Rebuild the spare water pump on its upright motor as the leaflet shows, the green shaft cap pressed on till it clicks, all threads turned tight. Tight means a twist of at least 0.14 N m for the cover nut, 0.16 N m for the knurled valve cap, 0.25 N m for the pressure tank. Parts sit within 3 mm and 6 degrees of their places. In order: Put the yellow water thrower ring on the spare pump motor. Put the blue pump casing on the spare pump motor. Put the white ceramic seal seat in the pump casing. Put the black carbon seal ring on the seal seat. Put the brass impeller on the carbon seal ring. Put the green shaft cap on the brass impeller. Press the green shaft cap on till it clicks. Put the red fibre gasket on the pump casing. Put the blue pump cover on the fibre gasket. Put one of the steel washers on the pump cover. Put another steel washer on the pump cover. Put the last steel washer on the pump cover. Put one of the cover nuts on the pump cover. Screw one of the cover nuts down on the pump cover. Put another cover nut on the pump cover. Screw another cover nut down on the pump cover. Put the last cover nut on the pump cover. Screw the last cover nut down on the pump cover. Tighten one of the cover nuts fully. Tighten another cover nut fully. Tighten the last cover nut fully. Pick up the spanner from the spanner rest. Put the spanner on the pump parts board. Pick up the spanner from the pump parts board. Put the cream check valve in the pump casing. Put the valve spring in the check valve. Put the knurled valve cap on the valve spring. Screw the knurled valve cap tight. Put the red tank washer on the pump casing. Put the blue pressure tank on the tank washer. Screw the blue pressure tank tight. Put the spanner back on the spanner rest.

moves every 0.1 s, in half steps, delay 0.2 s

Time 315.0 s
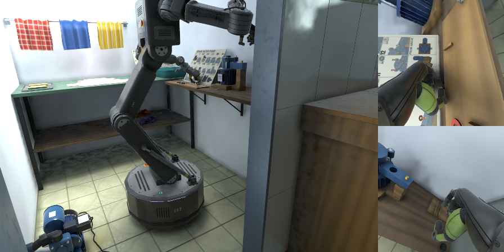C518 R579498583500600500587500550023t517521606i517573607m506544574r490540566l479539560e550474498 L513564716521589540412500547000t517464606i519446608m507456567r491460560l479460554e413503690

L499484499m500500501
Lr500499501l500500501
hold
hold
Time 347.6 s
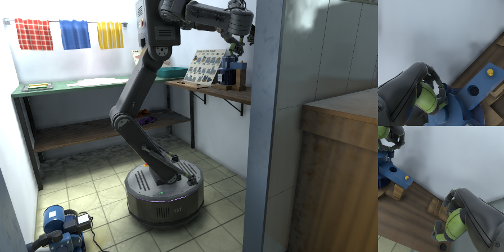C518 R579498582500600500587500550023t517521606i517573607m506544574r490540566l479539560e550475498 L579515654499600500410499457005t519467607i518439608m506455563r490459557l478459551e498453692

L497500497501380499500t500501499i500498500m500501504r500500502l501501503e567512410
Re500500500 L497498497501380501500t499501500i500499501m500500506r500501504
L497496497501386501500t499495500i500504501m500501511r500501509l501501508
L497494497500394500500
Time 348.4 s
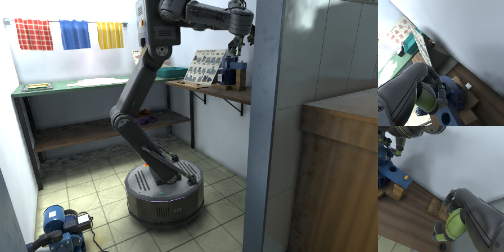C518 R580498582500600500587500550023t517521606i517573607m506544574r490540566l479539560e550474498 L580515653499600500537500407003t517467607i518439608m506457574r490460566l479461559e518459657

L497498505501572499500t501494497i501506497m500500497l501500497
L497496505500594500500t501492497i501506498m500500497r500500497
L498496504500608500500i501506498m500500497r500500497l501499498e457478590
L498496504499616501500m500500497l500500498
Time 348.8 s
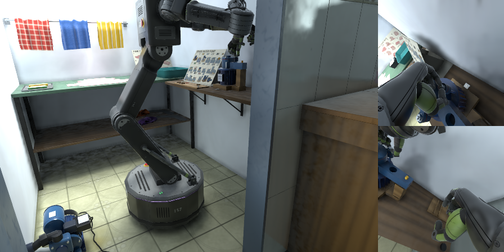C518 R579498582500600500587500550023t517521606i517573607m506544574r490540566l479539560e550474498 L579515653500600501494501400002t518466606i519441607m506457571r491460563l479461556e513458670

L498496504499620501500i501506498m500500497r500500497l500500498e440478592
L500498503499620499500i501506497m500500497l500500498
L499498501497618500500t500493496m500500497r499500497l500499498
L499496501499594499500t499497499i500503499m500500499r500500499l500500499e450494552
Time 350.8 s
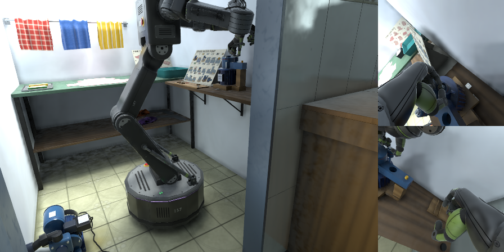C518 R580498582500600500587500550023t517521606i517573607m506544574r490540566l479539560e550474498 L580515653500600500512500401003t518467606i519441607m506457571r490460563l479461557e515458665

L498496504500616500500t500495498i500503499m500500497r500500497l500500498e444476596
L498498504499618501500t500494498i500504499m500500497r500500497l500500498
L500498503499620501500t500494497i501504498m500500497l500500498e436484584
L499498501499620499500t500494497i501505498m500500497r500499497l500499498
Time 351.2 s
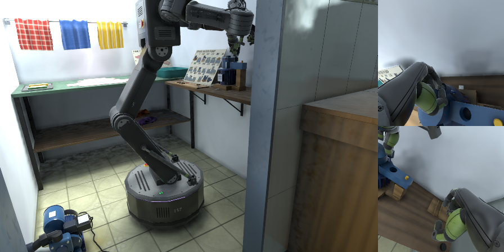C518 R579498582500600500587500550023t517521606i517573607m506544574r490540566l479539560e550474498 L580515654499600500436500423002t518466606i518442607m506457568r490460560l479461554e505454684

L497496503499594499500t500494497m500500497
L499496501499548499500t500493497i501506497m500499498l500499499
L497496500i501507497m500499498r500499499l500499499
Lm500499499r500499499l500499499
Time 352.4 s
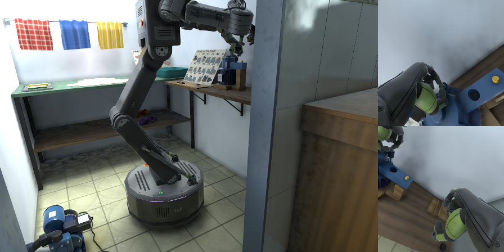C518 R579498582500600500587500550023t517521606i517573607m506544574r490540566l479539560e550474498 L579515654500600499420500440006t518468606i518438607m506456564r490459558l478459552e501453689

L497498497503380500500t500501500m500501505
L497498497501386501500t499496501i500504501m500500510r500501508l501502507
L495496497500394500500e544518399
L493498498500408500500l501501505
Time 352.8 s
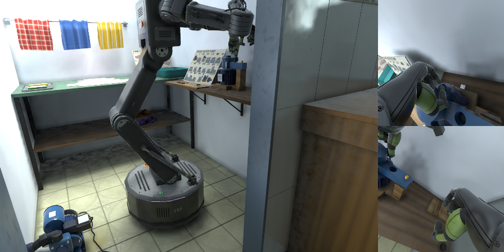C518 R580498582500600500587500550023t517521606i517573607m506544574r490540566l479539560e550475498 L580515653500600500494500400007t518469606i518437607m507457569r490460561l478460555e513458670

L494500500501444501500t500500499i500500499m500500501l500500501
L496502501501486501500t501497498i501502498m500500498r500499498l500499499
L498496504500536500500t501494496i501505496m500500497r500500497l501500497
L497496505499574499500t501497498i501503498m500500497l501499497e480486571
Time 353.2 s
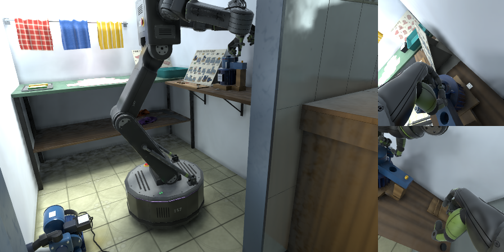C518 R580498582500600500587500550023t517521606i517573607m506544574r490540566l479539560e550474498 L580515653499600500536500407004t517467606i518440607m507457574r490460565l478461559e518460657

L497496505499596499500t500497499i500503499m500500497r500500497
L496496504500608500500t500496499i500503500m500500497r500500497l501500498
L498494504500616500500t500495499i500503500m500500497l500500498e447476591
L498498504500618500500t501494497i501504498m500500497r500500497l500500498
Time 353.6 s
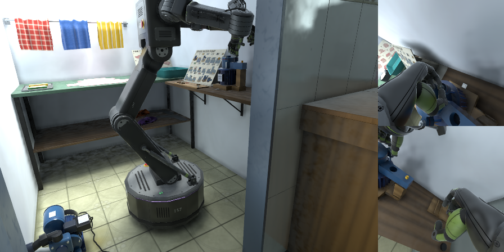C518 R579498582500600500587500550023t517521606i517573607m506544574r490540566l479539560e550475499 L580515653500600500473500404002t518466606i518441607m507456570r490460562l479460556e511456675

L500498503500620500500i501505498m500500497l500500498
L497502503499620501500t500493496i501505497m500500497r500499497l500499498e435494574
L499496501499594499500t499497499i500502499m500500499r500500499l500500499
L496496501499550499500t500501501i500500501m500500502r500500501l500500501
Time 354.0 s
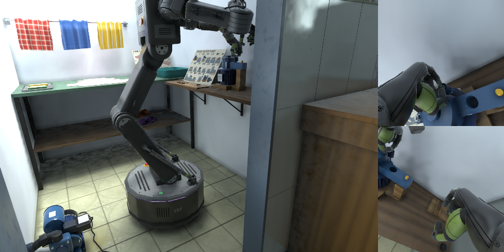C518 R580498582500600500587500550023t517521606i517573607m506544574r490540566l479539560e550474498 L580515654499600501409499458001t518465605i519442607m507456566r491460559l479460553e498453692

L497496500499490499500t500503501i500498500
L497500500499432499500t500506502i500497500
L497500497499396499500t499504501i499496500m500500501r500500502l500500501e559502440
L497498497500384500500t500502500r500500501
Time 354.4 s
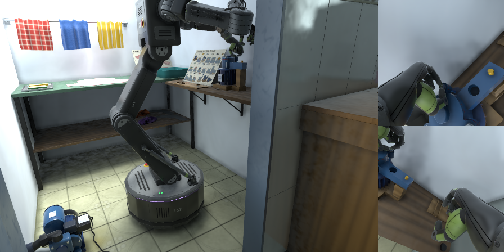C518 R579498582500600500587500550023t517521606i517573607m506544574r490540566l479539560e550474498 L579515654500600500410500457005t518468606i518440607m507456568r491460560l479460554e497454692

L497496497503380500500t500501499i500498500m500500503r500500502l500500502
L496498496501380501500i500499500m500500504r500500502
L496498496500386500500t500495500i501505500m499500506r499500505l500501505e554520398
L495498497500394500500i500504500
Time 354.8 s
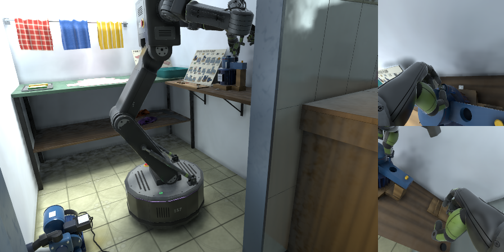C518 R580498582500600500587500550023t517521606i517573607m506544574r490540566l479539560e550475498 L580515654500600500474500403009t518470606i518436607m507456570r491460562l478460556e511457675

L496498498501408501500i500505500
L494502500501444501500t500501499i500500499
L496498501500486500500t500499498i500502499m500500499r500500499l501500499
L496498504500536500500t501496497i501505497m500500497r500500497l501500497
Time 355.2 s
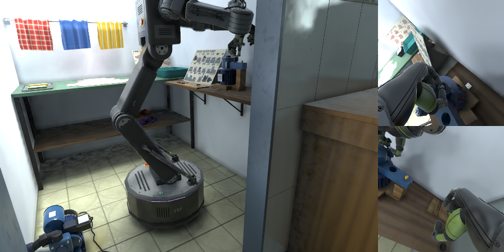C518 R580498582500600500587500550023t517521606i517573607m506544574r490540566l479539560e549474498 L580515653500600500536500407004t517467607i518440608m506457574r490460566l478461560e518459657

L497496505501574499500t501494497i501507497e481486568
L498496504501594499500t501493497i501507497m500500497r500500497l501499497
L497498503500606500500t500493498m500500497r500500497l501499497
L498496504499616501500t500493498m500500497e447476593
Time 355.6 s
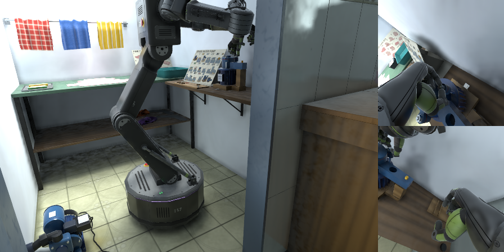C518 R579498582500600500587500550023t517521606i517573607m506544574r490540566l479539560e550475498 L580515653500600501494501400002t518466605i519443606m506457571r490460563l479461557e513458670

L498496504499620501500i501506498m500500497r500500497l500500498
L497496503499620501500t500493497m500500497r500499497l500500498
L499498501499620499500i501507497m500500497l500500498e435492574
L499496501499592499500
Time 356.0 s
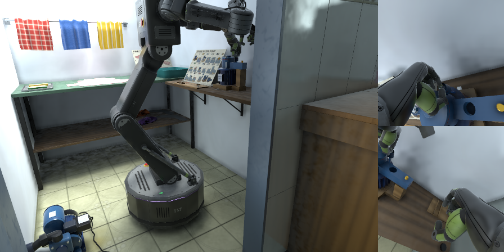C518 R580498582500600500587500550023t517521606i517573607m506544574r490540566l479539560e550474498 L580515654499600501420499440001t518465606i518442607m506457567r490460559l479460554e501454689

L496496501499546499500i501506497m500500497r500499498l500499498
Lt499495498m500499498
L497498500499502499500i501506497
Lt499496498m500499499r500499499l500499499
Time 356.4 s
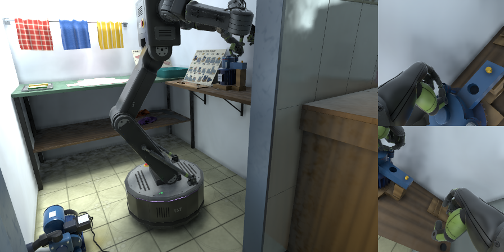C518 R580498582500600500587500550023t517521606i517573607m506544574r490540566l479539560e550475498 L580515654500600501402500478001t518465606i518442608m506456564r490459557l478459552e495453695

hold
Lt500498499i501503499
L497498500500502500500t501500500i500501500r500501500l500501501
L496498501500478500500t500502500i500498500m500500501
L494498500499430501500t500504501i499496499
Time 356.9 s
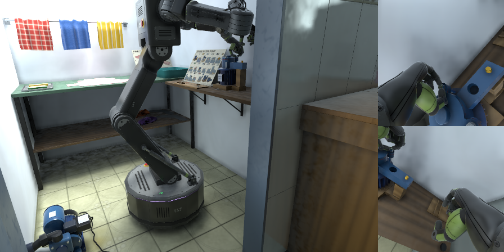C518 R580498582500600500587500550023t517521606i517573607m506544574r490540566l479539560e550475498 L580515654500600500402500478002t518465606i518442608m506455563r490458556l478458551e494453695

L496500498500394500500t499504500i499496499e560502438
L497498497501382499500t500503500
L497496497501382499500i500498500m500501502r500500502l501500501
L497498497500382500500m500501505r500501506l501500503
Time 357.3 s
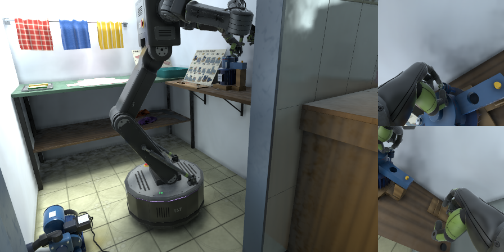C518 R579498582500600500587500550023t517521606i517573607m506544574r490540566l479539560e550475498 L579515654500600500428500431008t518469607i518437607m506455564r490459556l478460552e504454685

L497498497501386501500t500495500i501504501m500501510r500501509l501501508e554520395
L496498498501394501500i500504501
L496498498501408501500i500505500
L494502500501444501500t500500499i500500499l500500501
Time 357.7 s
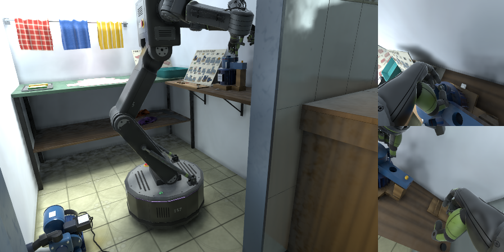C518 R580498582500600500587500550023t517521606i517573607m506544574r490540566l479539560e549473498 L580514653500600499504499400006t518468606i518438608m506457571r490460563l479460557e515458664

L496498501500486500500t500498498i500502498m500500499r500499499l500500499
L496498504501536499500t500495497i501505497m500500497r500500497l500500497
L497498505501574499500i501506497l501500497e475488574
L497496505500594500500t500493497i501507497m500500497r500500497
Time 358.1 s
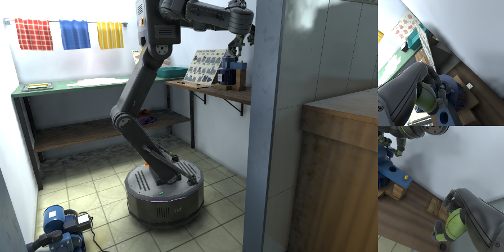C518 R580498582500600500587500550023t517521606i517573607m506544574r490540566l479539560e550473498 L580515653500600500534500406003t518467606i518440607m506457573r490460565l479461559e517460660

L496496504499608501500m500500497r500500497l501499498e458476591
L498496504499616501500t501493497i501505498m500500497l500500498
L498496504499618499500t501492497m500500497r500500497l500500498
L498496504499620499500i501506498m500500497r500500497l500500498e436486584
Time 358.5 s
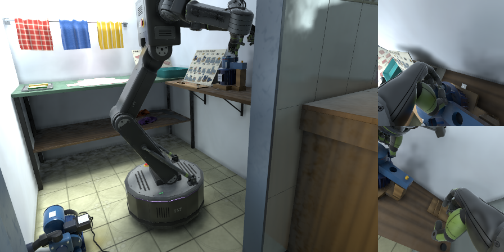C518 R580498582500600500587500550023t517521606i517573607m506544574r490540566l479539560e550474498 L580515653499600500463500407001t517466606i518442607m506457569r490460561l479460556e508455679

L499496501500620500500m500500497l500499498
L499496501499594499500t500497499i500503499m500500499r500500499l500500499
L499496501499550499500t500501500i500501500m500500502r500500502l500500501
L497498500499492499500t500503501i500498499r500500502
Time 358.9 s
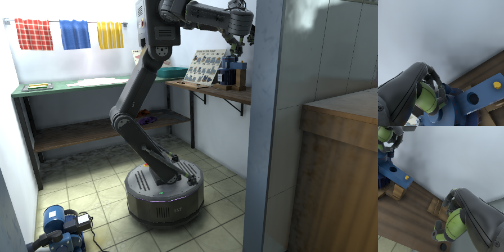C518 R579498582500600500587500550023t517521606i517573607m506544574r490540566l479539560e550475498 L580515654499600501406500466001t518465606i518441607m506457565r491460558l479460553e496454694

L496498498499432499500t500506501i500496499e536498465
L497498497500396500500t500504501i500495500m500500502r500500501l500501502
L499496499501382499500t500502499m500500501
L497500497500380500500m500500502r500500502l500500502e566512412
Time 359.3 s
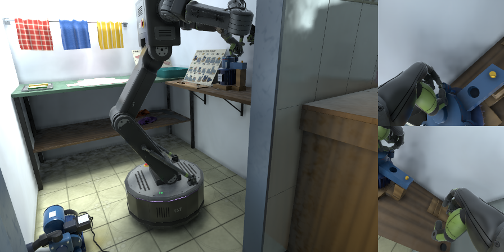C518 R579498582500600500587500550023t517521606i517573607m506544574r490540566l479539560e550474498 L579515654500600500420500439006t518469607i518438606m506457568r491460560l479460555e501454689

Re500500500 L497498497500380500500t499501500i499499501m500500503r500500503l500500502
L496496498501386501500t500496501i500504501m500500505r499500505l500500504
L497494497503394500500
L495502497501408501500i500505500
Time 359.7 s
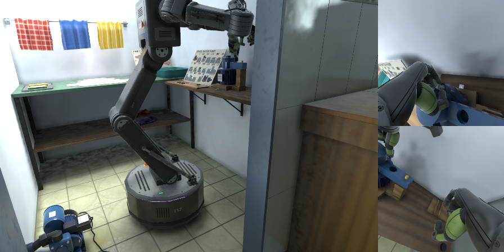C518 R580498582500600500587500550023t517521606i517573607m506544574r490540566l479539560e550474498 L580515653500600499485499401008t518470606i518436608m506457571r491460563l478461557e513456670

L494498500500444500500t500500499i500501499l501500500
L494498503500486500500t500497498i500503498m500500499r500499498l501500498
L496498504500536500500t501494496i501506496m500500497r500500497
L497496505500574500500t501492496l501500497
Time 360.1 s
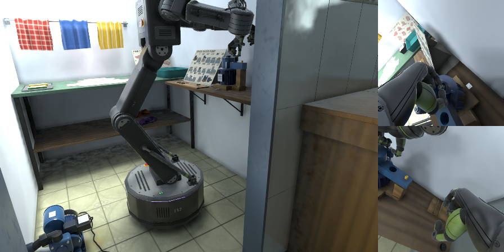C518 R580498582500600500587500550023t517521606i517573607m506544574r490540566l479539560e550474498 L580515653500600500537500407004t517467607i518440608m506457574r490460566l479461560e518459658

L498496504500594500500i501507497m500500497r500500497
L498496504500608500500m500500497r500500497l501500497e458480588
L498496504499616499500m500500497
L498498504499618499500m500500497r500500497l500500498e438478593
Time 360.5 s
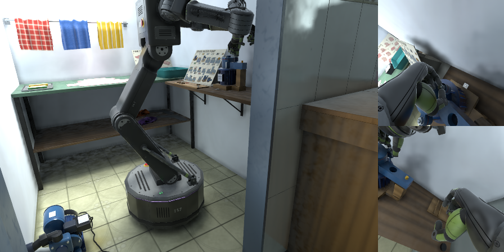C518 R579498582500600500587500550023t517521606i517573607m506544574r490540566l479539560e550474498 L580515653499600500484500401003t518467606i518441607m506457570r490460562l479461556e511457675

L500498503500620500500m500500497l500500498
L499496501500620500500
L500494500499594499500t500492497i501507497m500500497r500499498l500499498e448498552
L499496499499548499500
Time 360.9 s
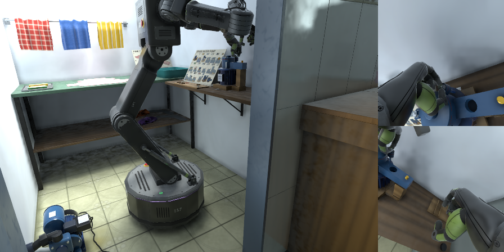C518 R579498582500600500587500550023t517521606i517573607m506544574r490540566l479539560e550475498 L580515654499600501414500449002t518466606i518442607m506457566r490460559l479461554e498454692

hold
Lt501497499i501503499m500499498r500499498l500499499
hold
Lt501500500i500502500m500498499r500499499
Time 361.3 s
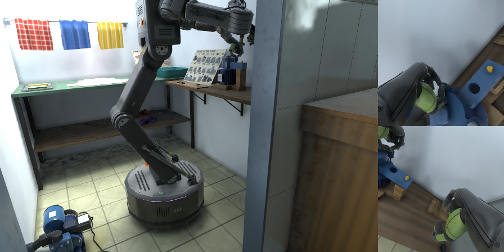C518 R580498583500600500587500550023t517521606i517573607m506544574r490540566l479539560e550474498 L580515654500600501403500478000t517462605i519444607m506457564r490459558l479460552e494453695

Lt501500500i500501500m500499501r500499501
Lt501501500m500500503r500500502l500500502
Li500501500m500501502r500500501l500500501
L497498494500504500500t500499500i500500499m500501500
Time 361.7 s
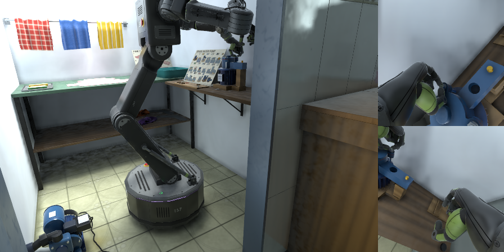C518 R579498582500600500587500550023t517521606i517573607m506544574r490540566l479539560e550474498 L580515655500600500403500478000t517463606i519443608m506455563r490458557l479459552e494453695

L499498496500486500500t500502500i500497500m500500499
L496500496500440500500t500504500i500495500
L496500496500400500500t500507501i499494500m500501504r500502503l501502502e558500442
L499498496501384499500t500507501i499494500m500501507r500501505l500502503
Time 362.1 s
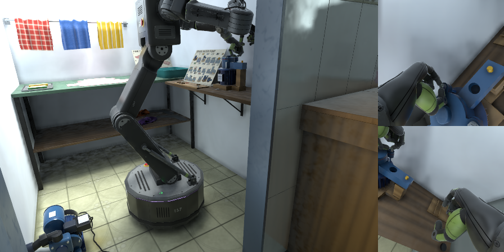C518 R579498582500600500587500550023t517521606i517573607m506544574r490540566l479539560e550474498 L580515654500600500405500469001t517465606i518441607m507456564r490458558l478459553e497454693

L500496497501380499500t500503500m500501507r500501504l500501503
L497496497500380500500i500499501m500500506r500500505l500500505
L496498498501384501500t500495500i500504501m500499504r500500504e555520397
L496498498501392501500
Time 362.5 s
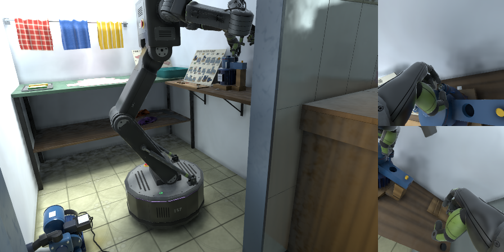C518 R580498582500600500587500550023t517521606i517573607m506544574r490540566l479539560e550475498 L580515653501600499460500409010t517471606i518435607m506457571r490460562l478461556e510457676

L495498497501402501500i500505499
L493502498501436501500t500499500i500504499
Lt501500499i501503499
L496496504501528499500t501498498i501504498m500500497r500500498l501500498
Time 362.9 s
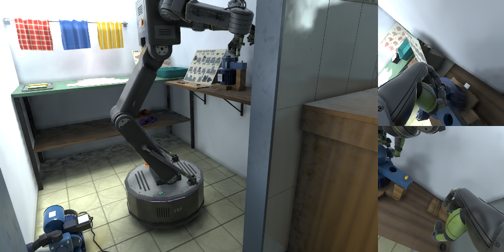C518 R580498582500600500587500550023t517521606i517573607m506544574r490540566l479539560e550474498 L580515653499600500533500406004t517467607i518439608m507456574r490460566l478461559e518460657

L497496505501568499500t501494496i501507496r500500497e481484566
L497496505500590500500t501495498i501506497m500500497l501500497
L497498503499604501500t501495497m500500497r500500497
L497496503499614501500t500495498m500500497r500500497l500500498e446478596
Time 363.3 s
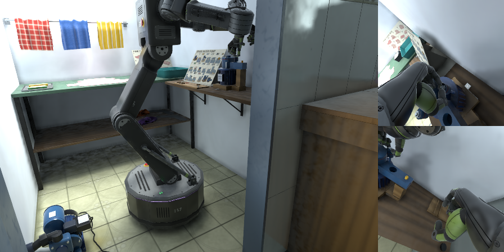C518 R579498582500600500587500550023t517521606i517573607m506544574r490540566l479539560e550475498 L580515653500600501506501400002t518466605i519443606m507456571r490460564l479461557e514457669

Re499500499 L497496503499618499500t500493497i501506498m500500497l500500498
L497498503499620499500m500500497r500500497l500500498
L499498501499620501500i501507497m500500497l500499498
L499498501500602500500t500496498i501504498m500500499l500500499
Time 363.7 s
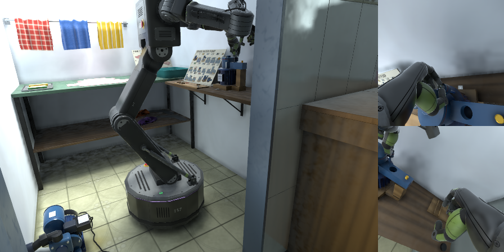C518 R580498582500600500587500550023t517521606i517573607m506544574r490540566l479539560e550474498 L580515654500600500430500428001t519465605i519442607m507456568r490460561l479461555e502453688

L499498501499558499500t500499500i500501500m500500501r500500501l500500501
L496498501499504499500t500502500i500498500m500500502
L494498500499442499500t500505502i500497500e530498473
L496500498500400500500t500505500i500497500
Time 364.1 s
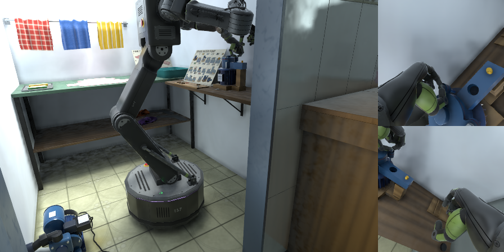C518 R579498582500600500587500550023t517521606i517573607m506544574r490540566l479539560e550474498 L580515654500600500403500477002t519466606i519441608m507456567r490460560l479460554e495454695

L499498499501384499500t500503500
L499496499501380499500i499498500m500500501r500500501l500500501e567514410
L497498497500380500500t499500500i499498500m500500504r500500502l500500502
L497498497500384500500t499495500i500504500m499501506r499500506l500501505
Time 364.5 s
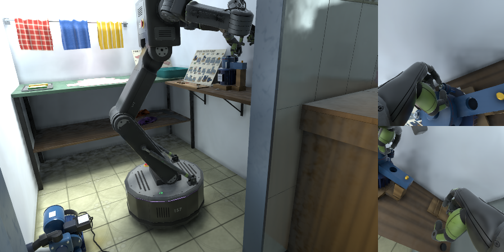C518 R579498582500600500587500550023t517521606i517573607m506544574r490540566l479539560e550474498 L579515654500600500441500420008t519470606i518438608m507456568r491460560l479460555e507455681

L495504497501392501500
L495498497501402501500t499496500
L493498498500436500500t500499499i500501499r500499500l501500500
Lt500496498i500503498m500499498r500499498l501499498
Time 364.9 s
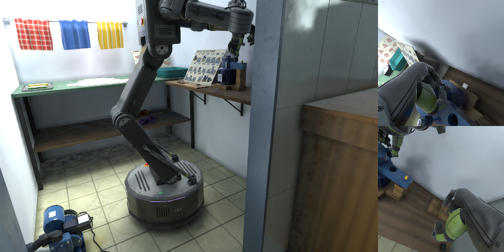C518 R580498582500600500587500550023t517521606i517573607m506544574r490540566l479539560e549473498 L580515653500600500519500402003t518467606i518441608m506457573r490460566l478461560e517460660

L497498503500528500500t501494497i502507496m501500497r500500497e493492525
L498498504500568500500i501507497r500500497l501500497
L496496504500590500500t501493497m500500497r500500497l500500497
L498496504500604500500i501507497m500500497r500500497e458478588
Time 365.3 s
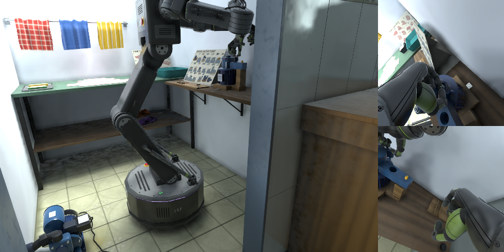C518 R580498582500600500587500550023t517521606i517573607m506544574r490540566l479539560e550474498 L580515653500600500523500403003t518466606i519441607m506457572r490460564l479460558e516459664

L498498504500614500500t500492496m500500497r500500497l500500498
L500498503500618500500m500500497r500500497l501499498e442478592
L500500503499620499500
L497498503497618500500m500500497r500499497l500499498e435492577
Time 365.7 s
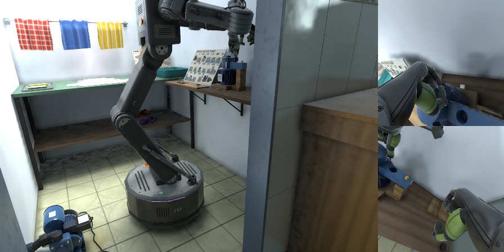C518 R580498582500600500587500550023t517521606i517573607m506544574r490540566l479539560e550474498 L580515654500600500447500415002t518466606i518441608m507457568r490460561l479460555e505454683

L499496501499600499500
L500496500499556499500t501494498i501507497m500500497r500499498l500500498
L499498499499518499500
Li501506497m500499498r500499499l500499499
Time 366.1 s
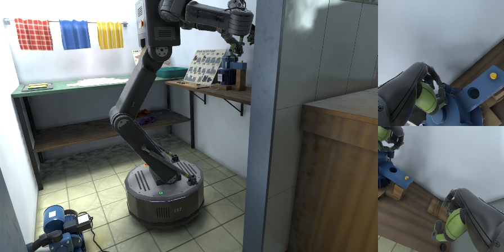C518 R580498582500600500587500550023t517521606i517573607m506544574r490540566l479539560e550475498 L580515654500600500403500475000t518464605i519442607m506457565r490459558l479459553e495453695

Lt500495497
L497498500t500495498i501505498m500499499r500499499l500499499
Lt500497498i501504498m500499500r500499499
Lt500496498i501505498
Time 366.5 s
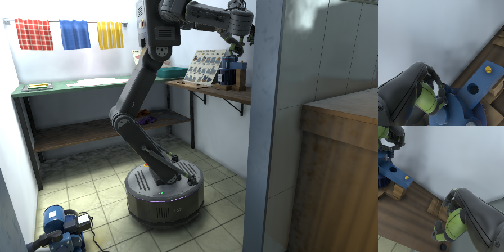C518 R579498582500600500587500550023t517521606i517573607m506544574r490540566l479539560e550475498 L580515654500600500402500478001t518465606i518442608m506456563r490458556l478458551e494453695

Lt500498499i500503499
L497498500500502500500t500500501i499500500
L497498500500492500500t500502500i500498500m500501500r500501500
L497498500500450500500t500504501i500496500
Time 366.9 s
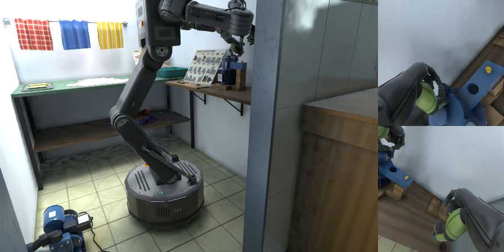C518 R580498582500600500587500550023t517521606i517573607m506544574r490540566l479539560e550475498 L580515654500600500402500479001t518465606i518442608m506455563r490457556l478458551e494453695

L496500498501406501500t500505500i500495500e554500446
L497500497500384500500
L499498499501380499500i499497500r500500501l500500501
L496498498503382500500m500501505r500501502l500501501e563516406
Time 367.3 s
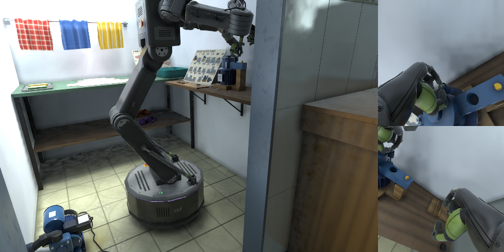C518 R579498582500600500587500550023t517521606i517573607m506544574r490540566l479539560e550475498 L580515654500600499429499429008t518470606i518437608m506456563r490458556l478458551e503454686

L496496498501384501500t500495500i500505500m500501512r500502510l500503509
L496496498501390501500i501505500
L495498497501398501500
L496498498503428500500t500501499i500500499m500499501
